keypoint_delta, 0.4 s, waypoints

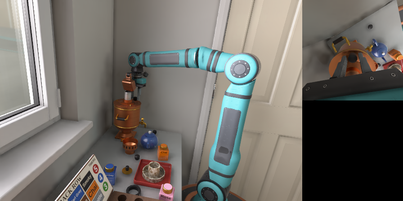R -71 317 1046, 0 100 0, 90 0 -43, 34. Camera 558, 2 30 95, 100 -8 0

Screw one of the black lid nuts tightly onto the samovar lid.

R500501501529500482470500515
